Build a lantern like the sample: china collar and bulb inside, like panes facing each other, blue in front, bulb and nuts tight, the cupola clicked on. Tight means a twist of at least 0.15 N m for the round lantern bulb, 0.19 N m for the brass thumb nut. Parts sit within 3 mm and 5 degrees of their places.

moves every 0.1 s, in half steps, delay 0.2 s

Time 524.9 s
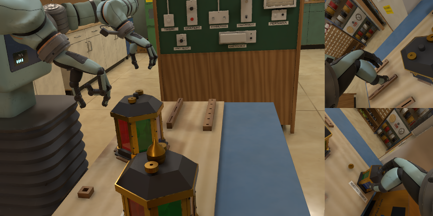C520 R462550404500600500600500496021t513517604i513563605m505537562e376488368 L479557507500600500401500517034t513484604i520438605m506438605e463508586

L490526431500470498500
L492528457498480500500
L495528483498492500500
L498516498
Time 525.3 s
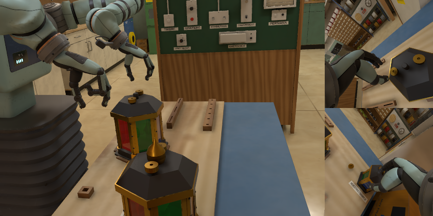C520 R462550404500600500600500496021t513517604i513563605m505537562e376488368 L477562489500600501400500492034t513484604i520438605m506438605e470505559

hold
hold
hold
L498498500
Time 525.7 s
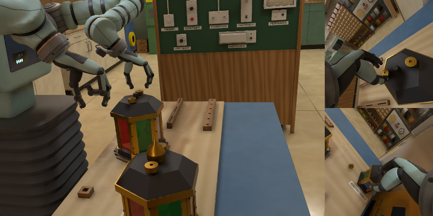C520 R462550404500600500600500496021t513517604i513563605m505537562e376488368 L477567487500600500401500489034t513484604i520438605m506438605e470507555

hold
L499498504
L499498506
hold
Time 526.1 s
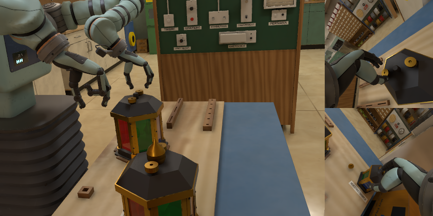C520 R462550404501600500600500496021t513517604i513563605m505537562e376488368 L477567487500600500401500489034t513484604i520438605m506438605e470507555

hold
L498498502
hold
R498496502 L498504502500498498500
L498514502
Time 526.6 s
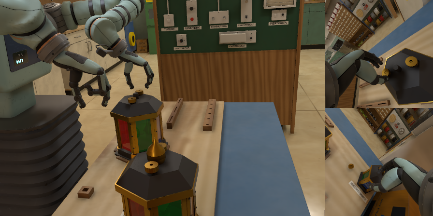C520 R462550404501600500600500496021t513517604i513563605m505537562e376488368 L477567487500600500401500489034t513484604i520438605m506438605e470507556

L498520502
L496520503
L496512503
L499504504
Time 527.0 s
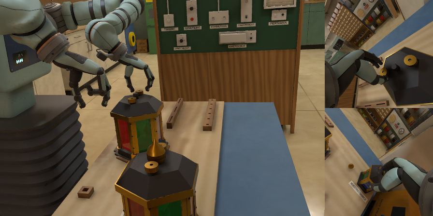C520 R462550404501600500600499496021t513517604i513563605m505537562e376488368 L477570487500600500401500488034t513484604i520438605m506438605e470509555

hold
hold
hold
Lt500495500i500505500m500504500
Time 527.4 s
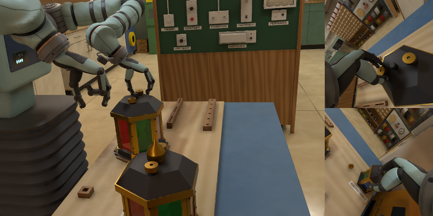C520 R462550404501600500600499496021t513517604i513563605m505537562e376488368 L477572487501600500401501488034t513484604i520438605m506438605e470511555

hold
Li500505500m500504500
Lt500496500i500505500m500504500
Lt500501500i500505500m500504500
Li500505500m500504500
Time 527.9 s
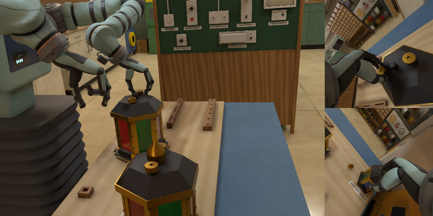C520 R462550404501600500600499496021t513517604i513563605m505537562e376488368 L477572487500600500401500488025t513480604i520443605m506442605e470511555

Li500505500m500504500
Li500506500m500504500
Li500506500m500504500
Li500500499m500505500
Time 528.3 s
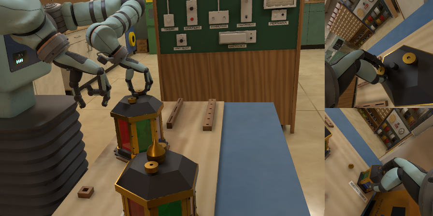C520 R462550404500600500600500496021t513517604i513563605m505537562e376488368 L477572487501600500401501488021t513481604i520448606m506447605e470511555

Lt501489498i498506497m499504498
Lt502478494i497511496m499508496
Lt503470489i497516494m499512493
hold
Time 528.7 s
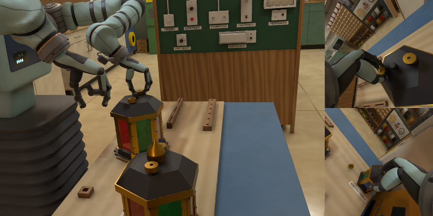C520 R462550404500600500600500496021t513517604i513563605m505537562e376488368 L477572487501600500401501488018t513480604i520450605m505449605e470510555

Li497517493m499514493
Lt502472489
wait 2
L496498501500508500500
L498498502500516500500
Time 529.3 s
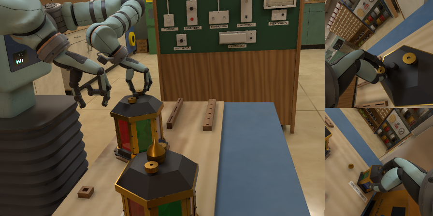C520 R462550404500600500600500496021t513517604i513563605m505537562e376488368 L477572487501600500401501488015t513478604i522452605m505449605e470510555

L498498502500522500500
L496498503500524500500
L496498503498524500500
L496498503498524500500
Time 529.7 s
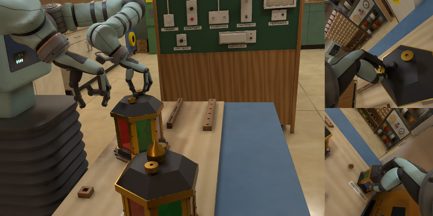C520 R462550404500600500600500496021t513517604i513563605m505537562e376488368 L477572487501600500400501500015t514478604i522452605m505450605e470513558

L496498503500526500500
L496498501500526500500
L496498501500526500500t497472489m500511495
L496498501500526500500
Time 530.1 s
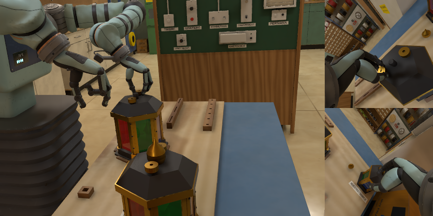C520 R462550404500600500600500496021t513517604i513563605m505537562e376488368 L477572487501600500402501518014t517478604i522452606m505451604e470516563

L496498501500526500500t495471489
L496498501500526500500
L496498501500526500500
L496498501500526500500t494471488
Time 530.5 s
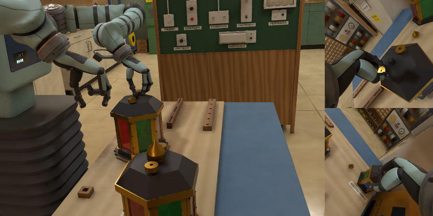C520 R462550404500600500600500496021t513517604i513563605m505537562e376488368 L477572487501600500407501536014t518478604i522451606m505452605e469519568

L494498503500526500500
L494498503500526500500
L496498503500526500500t492471489m499510495
L496498503500526500500
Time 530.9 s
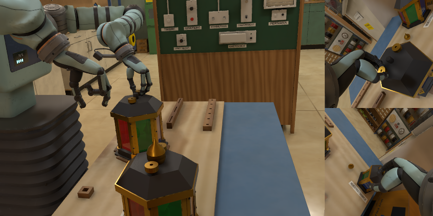C520 R462550404500600500600500496021t513517604i513563605m505537562e376488368 L477572487501600500415501552014t518478604i522451606m506451605e468520573

L496498503500526500500
L496498503500526500500t491472488
L496498503500526500500
L497498505500526500500
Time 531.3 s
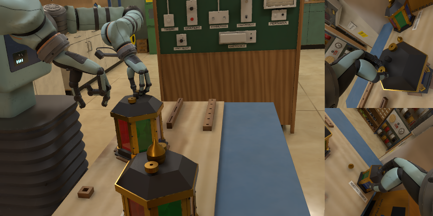C520 R462550404501600500600499496021t513517604i513563605m505537562e376488368 L477572487501600500425501567014t518478604i522451606m505452605e467522577

L499498504500526500500t489473488m500512493
L501498504500526500500
L501498504500526500500
L501498504500526500500
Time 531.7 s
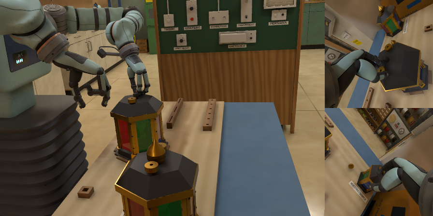C520 R462550404501600500600499496021t513517604i513563605m505537562e376488368 L476572487501600500439501579012t519476604i522452606m504451605e466522580

L501498504500526500500t486474488i495515493
L501498504500526500500
L501498504500524500500
L501498504500518500500
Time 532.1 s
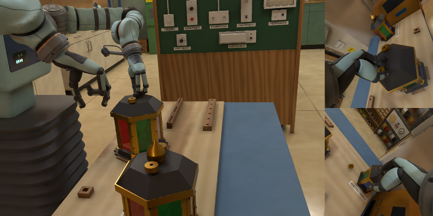C520 R462550404501600500600499496021t513517604i513563605m505537562e376488368 L476572487501600500454501589012t520476604i523452605m504451604e465522582

L501496504500510500500
hold
hold
hold
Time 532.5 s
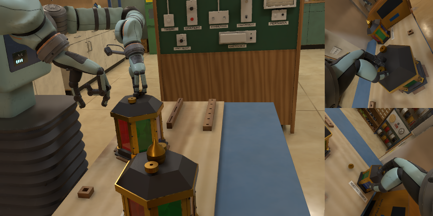C520 R462550404501600500600499496021t513517604i513563605m505537562e376488368 L476572487501600499463501593011t520476604i523453605m504451604e464522583

Rt500497501i500504502m500500504
Rt500489501i501511502m500503518
Rt500480500i505520500m499522536
Rt500477498i505520498m500543537
Ri505514498m499544523
Rt500491498i503507498m502532507
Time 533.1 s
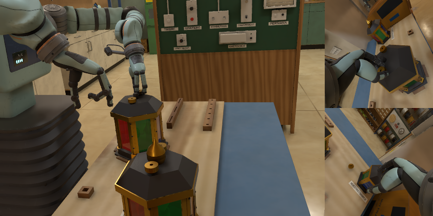C520 R462550404501600500600499496048t513502606i516579607m503547591e376488368 L476572487501600499463501593011t520476604i523453605m504451604e464522583

Rm501516500
hold
hold
hold
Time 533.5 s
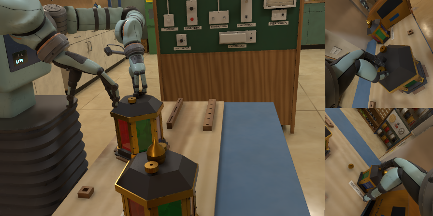C520 R462550404501600500600499496081t513490603i519587605m505588606e376488368 L476572487501600499463501593011t520476604i523453605m504451604e464522583

hold
L498498502500500500500
hold
Li494513494
hold
L498498502500500500500
